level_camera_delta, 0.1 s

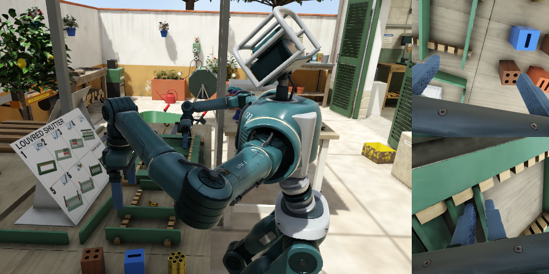R -86 530 1325, -2 77 -64, -2 -64 -77, 16. L -192 383 648, 0 100 0, -1 0 -100, 110. Base. Camera 569, 1 34 94, 100 -3 0

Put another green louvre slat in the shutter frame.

R500499501500500500506 L500500500 B500500500
